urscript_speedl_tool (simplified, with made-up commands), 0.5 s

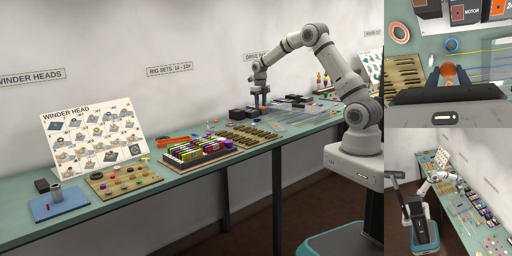R 358 412 1713, 0 100 1, 84 -1 54, 42. Base. Camera 509, -2 28 96, 100 8 0

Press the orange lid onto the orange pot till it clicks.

speedl(in_tool([-0.052, -0.236, 0.001, 0.00, -0.01, 0.43]), a=5)
rq_move(177)
set_base([0.000, 0.000, 0.000])
